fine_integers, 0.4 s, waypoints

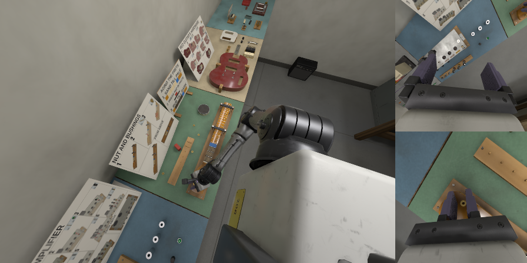R 224 -94 71, 40 40 -83, 71 -70 0, 21. L 293 376 534, 25 -16 -95, -74 -67 -8, 94. Base. Head -69 66. Camera 182 -56 889, 15 -39 -91, -93 -36 0
22421,-9376,7147,-25909,-10783,-7950,2091,29325,37574,53426,27905,-12549,4683,9400,0,0,0,-11989,11436

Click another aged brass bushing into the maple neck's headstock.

22477,-9324,7565,-25918,-10786,-7957,0,29333,37591,53441,27906,-12546,4687,9400,-1,15,2,-11973,11435
